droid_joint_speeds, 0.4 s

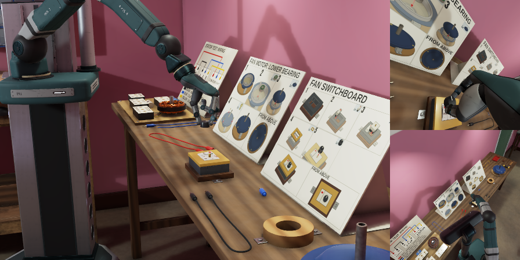R joints -57 45 85 12 -13, 418 574 136, 13 -5 -99, 37 93 0, 10, tips 14 29 124, 15 63 125, 7 45 63. Torso joints 628. Base. Camera 1963 498 509, -97 3 -25, 4 100 -3

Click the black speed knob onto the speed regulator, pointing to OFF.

[0.18, 0.41, -0.55, 0.15, 0.00, 1.00, 0.000, 0.000, 0.000, 0.000, 0.000, 0.000, 0.000, 0.000, 0.000, 0.000, 0.000, 0.000, 0.000]
